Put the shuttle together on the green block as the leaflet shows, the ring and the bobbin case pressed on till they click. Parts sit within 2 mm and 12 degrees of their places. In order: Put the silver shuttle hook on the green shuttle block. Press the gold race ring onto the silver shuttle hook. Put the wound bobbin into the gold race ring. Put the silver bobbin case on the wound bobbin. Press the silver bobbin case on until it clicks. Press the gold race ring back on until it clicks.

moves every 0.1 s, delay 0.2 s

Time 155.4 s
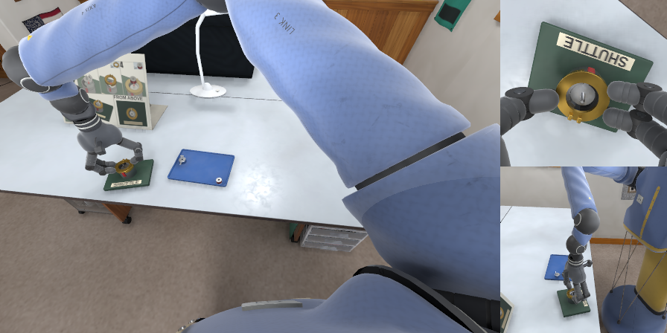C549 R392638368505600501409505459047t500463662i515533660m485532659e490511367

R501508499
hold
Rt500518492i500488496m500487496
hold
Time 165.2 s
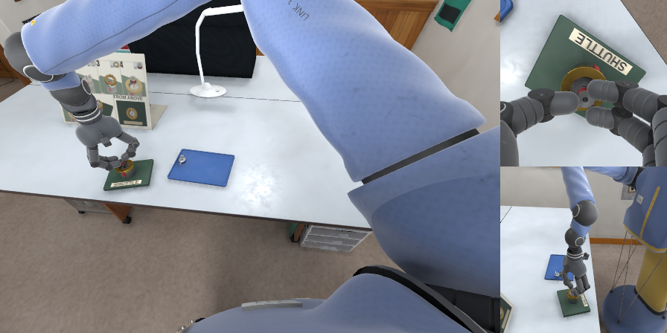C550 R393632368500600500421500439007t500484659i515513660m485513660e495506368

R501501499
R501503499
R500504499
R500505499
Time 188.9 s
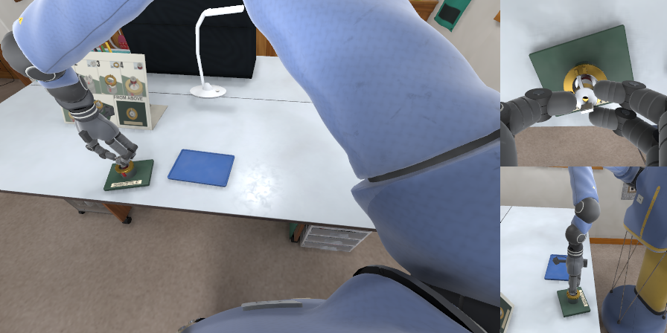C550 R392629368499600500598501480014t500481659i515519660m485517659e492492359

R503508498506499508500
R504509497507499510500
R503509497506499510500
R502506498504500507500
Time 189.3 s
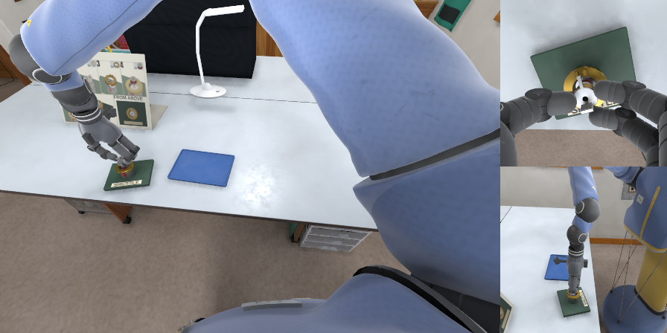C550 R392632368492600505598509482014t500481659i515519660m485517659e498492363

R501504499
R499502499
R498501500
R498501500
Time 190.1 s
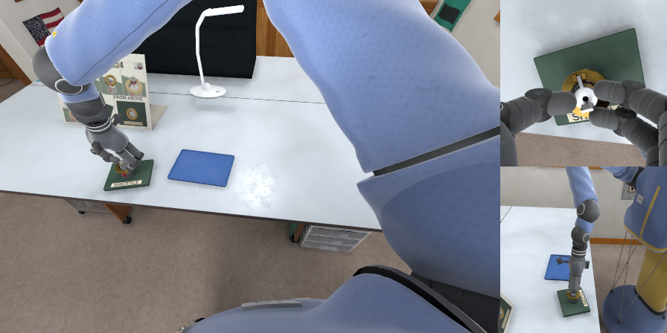C549 R392635368484598510597518482014t500481659i515519660m485517659e501494365

hold
R500499498502500500500
R500496498503501500500
R500497498
R500500498t500512492i500487493m500491496
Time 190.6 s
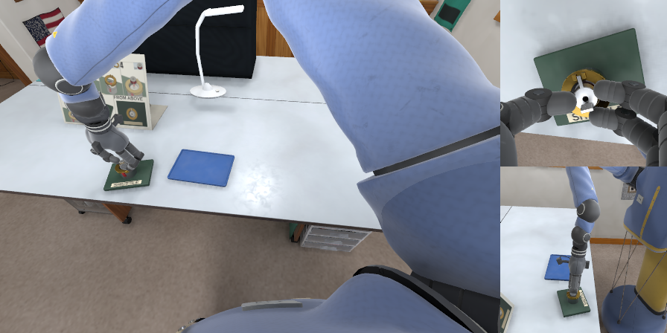C550 R393634368483598511597518482014t500481659i515519660m485517659e501493365

R499501499
R498501500
R499501500
R500501500
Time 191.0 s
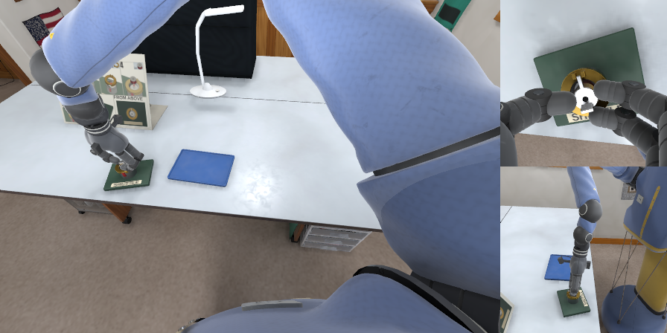C550 R392634367484598512597518482014t500481659i515519660m485516660e500493364

R500500499
hold
hold
hold
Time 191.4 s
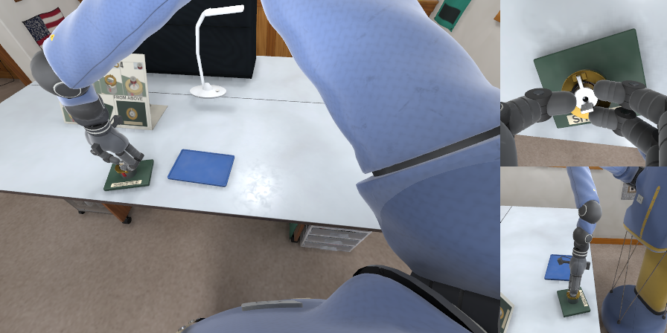C550 R392635367484598512597518482014t500481659i515519660m485516660e500494365

R499499500497500496500
R498499500494500493500
R498500500493500491500
R498501499493500491500
R498502499495500494500e484505493
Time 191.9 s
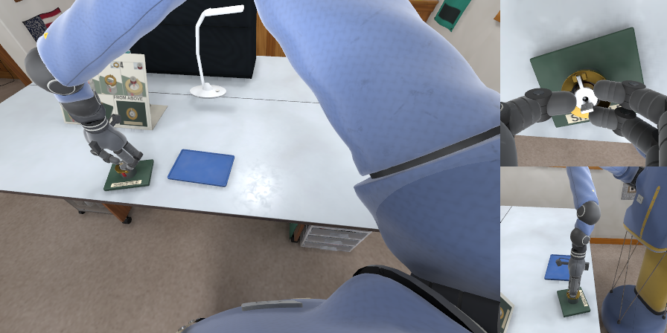C550 R392635368492600505598509481014t500481659i515519660m485516660e495495363

R499504499
R501504499
R501504499
R500506499t500514492i500486493m500490495
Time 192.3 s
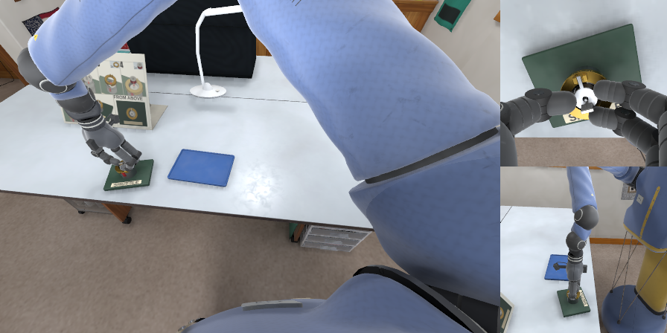C549 R392637368497600501598503481014t500481659i515519660m485516660e492496361

R500507499i500486493
R500508499
R500509499t500515491i500487494m500489494
hold
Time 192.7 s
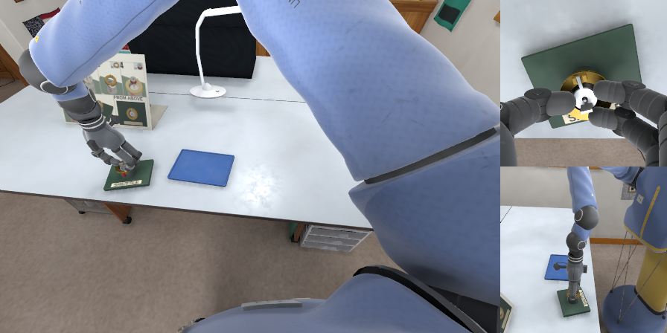C549 R392637368497600501598503481014t500481659i515519659m485516659e491497362

R500509499
hold
hold
R500510499
R500511499
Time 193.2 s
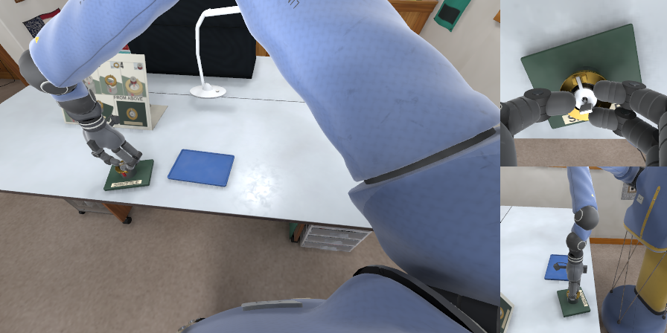C549 R392637368497600501598503481015t500480658i515519659m485516658e491497362

hold
R500512499
hold
hold
R500512499
R500513499
R500514499
hold
R500514499
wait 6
R500508499
R500503499
R500499499
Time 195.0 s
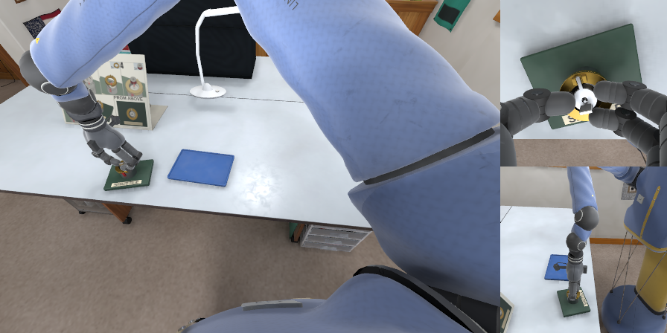C549 R391637368497600501598503481015t500480658i515519658m485516658e490497362

R500497499
R500496499
hold
Rt500511494i500489495m500491496
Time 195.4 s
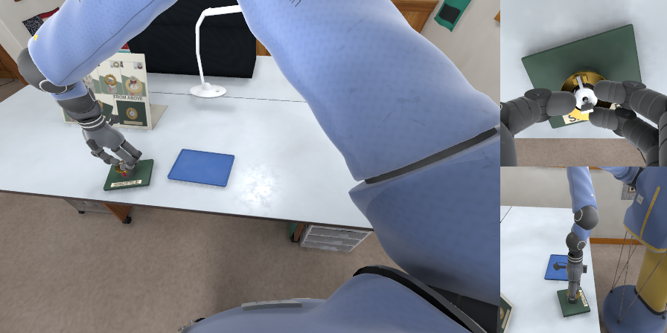C550 R392636368497600501598503481014t500481658i515519660m485517659e492496361

Rt500510494m500492496
hold
Ri500490495
hold
R500499498500500498500
R500500498499499497500
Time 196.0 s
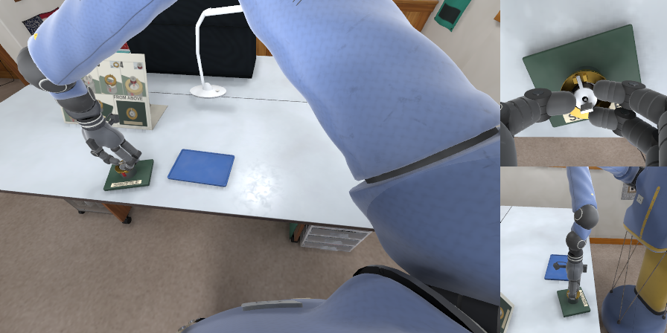C550 R392636368497600501598503481014t500481659i515519660m485516659e492496361

hold
R500501499500500499500t500508496i500492497m500494498
Rt500503499i500497499m500498499
Rt500499500i500501500m500501500
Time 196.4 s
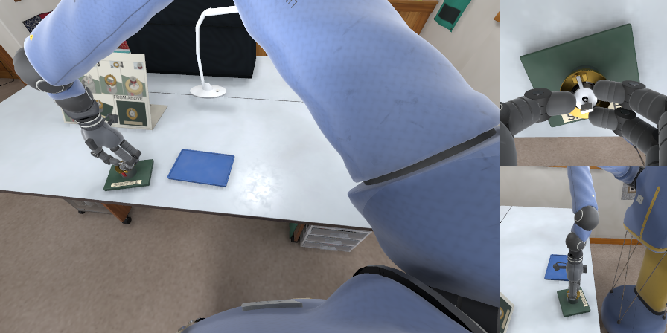C550 R392637368500600500598500481014t500481659i515519660m485516659e490496360

Rt500498500i500502500m500502500
hold
Rt500498500m500502500
Ri500499500m500502500
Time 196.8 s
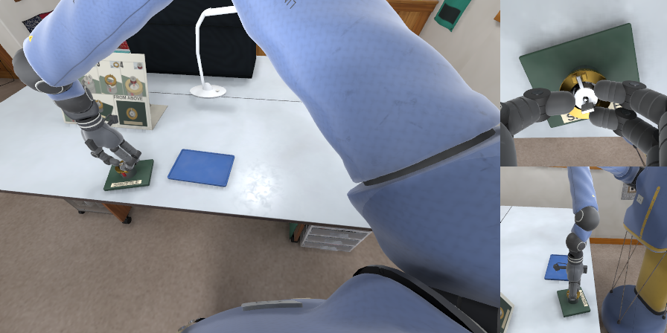C550 R392637367500600500598500481018t500479659i515520660m485518660e489496360

Ri500499500
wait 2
R500498499500500499500
R500497499t500505500i500496500m500496500
R500497499500500499500i500495500
Rt500505500i500495500m500495500
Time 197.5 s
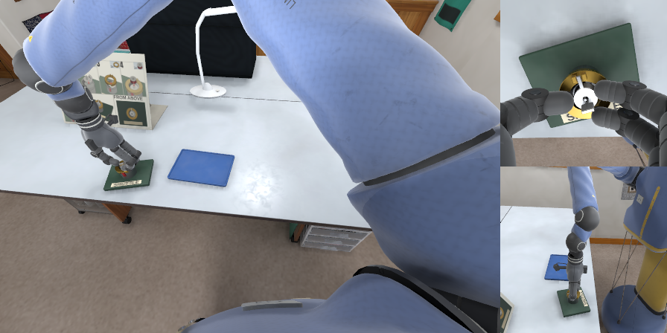C550 R392637367501600500598499481019t500478659i515520660m485519660e489496360

Rt500499499i500499499m500495500
Rt500503497i500496497m500498499
Rt500509494i500492495m500494496
Rt500513493i500490495m500493495
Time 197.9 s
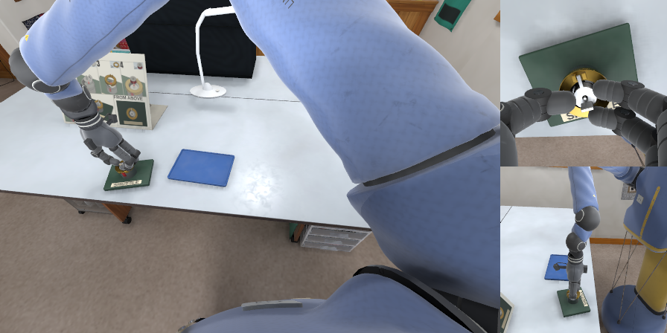C549 R392636367501600500598499481014t500480659i515518661m485515660e488496359

hold
R500499499t500513493i500489495m500492496
hold
hold
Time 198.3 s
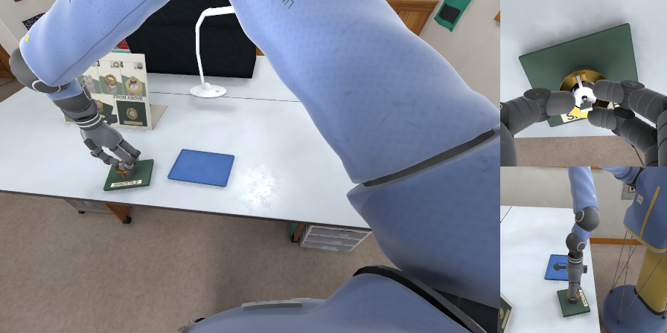C550 R392636367501600500598499481014t500480659i515518661m485515660e489496359

R500501499
R500502499
R500504499t500513492i500488494m500491495
R500505499t500515491i500486493m500490495
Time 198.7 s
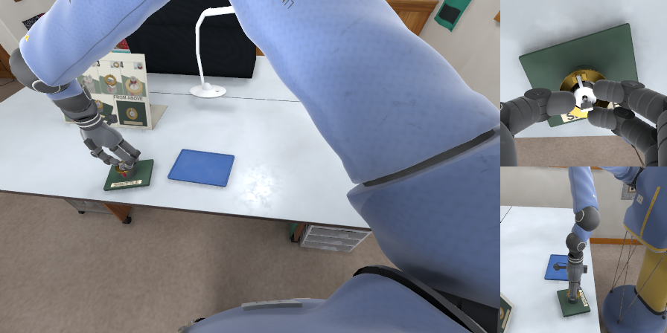C549 R392636368501600500598499481014t500481659i515518661m485515660e488496359

R500507499t500517490i500485492m500489494
R500508499m500488494e499514506
R500508499i500484492m500490495e501518509
R500508499e501518509
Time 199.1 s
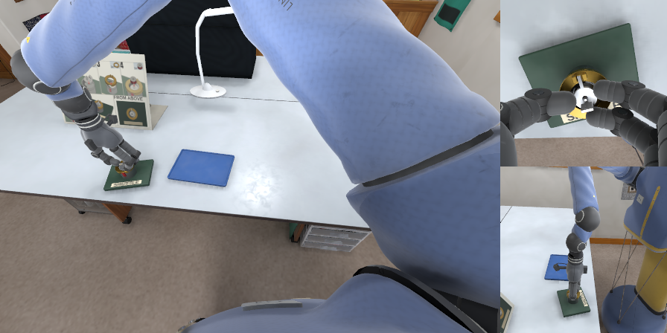C549 R392637368501600500598499481013t500481658i515519660m485514659e488498361

Re499513505
hold
hold
hold
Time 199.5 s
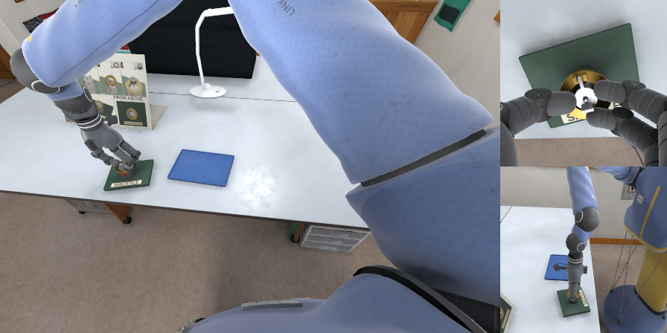C549 R392637368501600500598499481013t500481658i515519660m485514659e489500362

R500504499
R500501499
R500499499
R501497499
R501496499
hold
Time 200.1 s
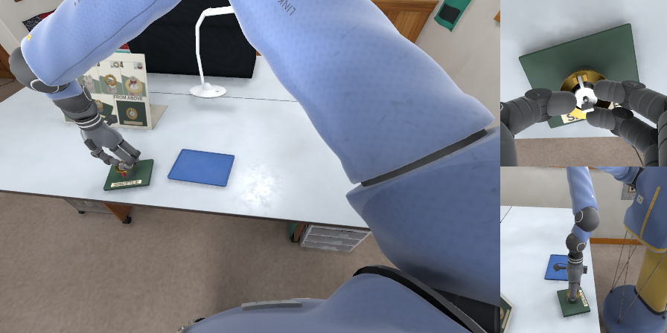C550 R392636368501600500598499481013t500481659i515519661m485514659e490500362

hold
Rt500512493i500487494m500492495
R500498499t500504497i500496498m500497498
Rt500499500i500501500m500501500
R500496499
R500488499t500498500i500502500m500502500
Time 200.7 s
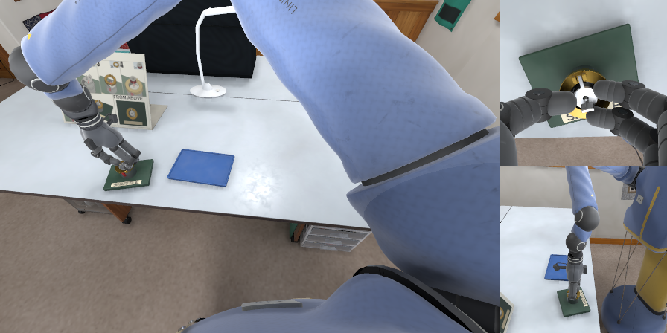C550 R392636367501600500598499481013t500481659i515519661m485514660e490500362

R501478498t500496500i500504500m500504500
R503467497504500506500t500492500i500508500m500511500
R505464496509500512500t500485500i500515500m500521499
R508465495513500518500t500483506i500522510m500529508
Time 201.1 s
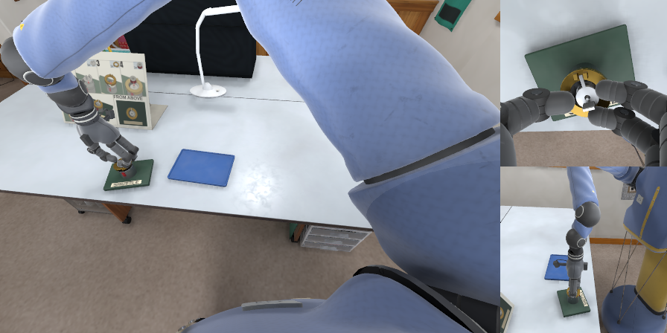C550 R393629367498600502598502481022t500477659i515524661m485519660e495494362

R510470493514500521500t500487508i500520511m500528509
R512474491515500522500t500493506i500514509m500521507
R513476489515499522500i500507505m500510503
R515478488515499522500m500503501e540490507
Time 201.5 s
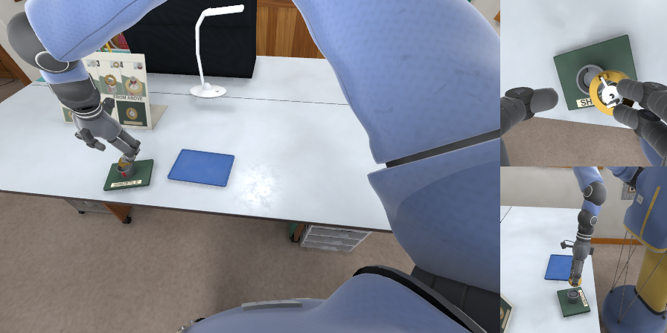C550 R395616365470593522593534485068t500460666i515549672m485550669e515485366

R516479487514500520500i500498501m500497500
R515483487511500515500t500499500i500495500m500493500
R511487490507500510500i500494499m500491500
R505493494503500506500i500494498m500490499
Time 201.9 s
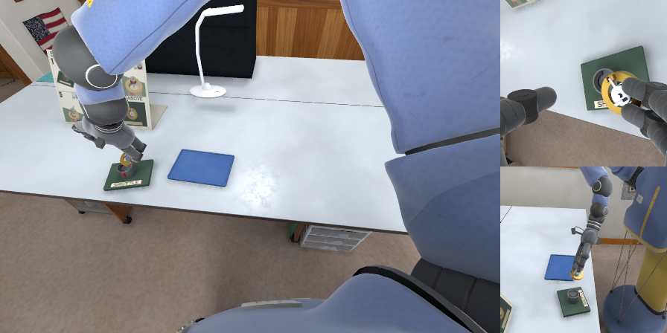C549 R401607361446575539580560495070t500459667i515550675m485553671e528480368

R501497498501500502500t500499500i500495498m500490498
Rt500499501i500496498m500490498
Ri500498499m500492498
Rt500501500m500493498
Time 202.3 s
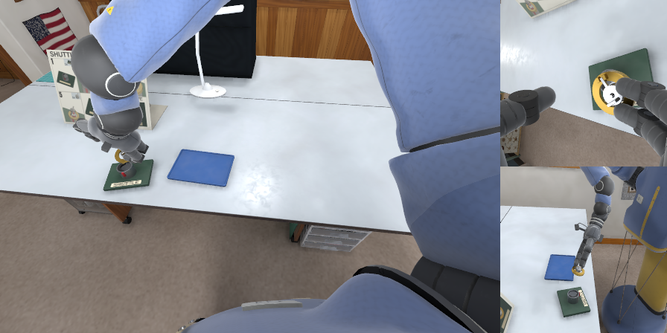C550 R402605360442571541576564497063t500458668i515543672m485544670e530480368

Rt500501500
hold
R499499498
Ri500501500m500496500
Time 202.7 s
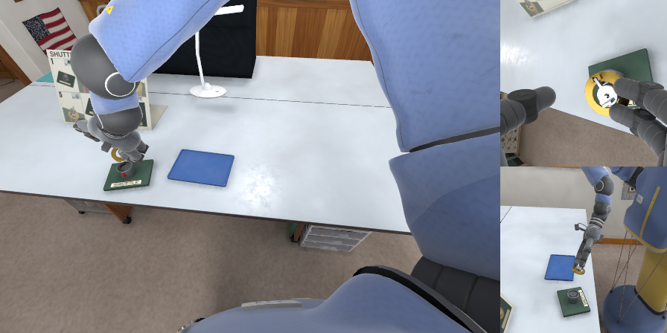C549 R402605360442571541577564497060t500458668i515541672m485540669e530480368

hold
hold
Ri500502500m500498499
hold
